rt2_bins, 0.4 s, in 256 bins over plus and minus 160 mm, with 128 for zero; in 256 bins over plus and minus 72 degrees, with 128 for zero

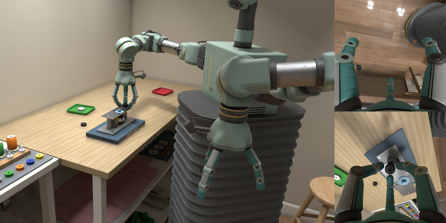R 383 -302 108, 0 0 -100, 20 98 0, 32, tips 0 -24 146, 20 12 146, -21 12 146. L 280 428 176, 0 0 -100, 0 -100 0, 142, tips 0 82 147, 71 -41 147, -71 -41 147. Base. Camera 599 954 555, -29 -89 -35, -96 29 6

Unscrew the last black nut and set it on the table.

0 128 128 128 128 128 89 240 128 138 128 120 123 128 136 124 127 128 128 128 128 128 128 0 128 128 128 128 128 128 128 128 128 128 128 128
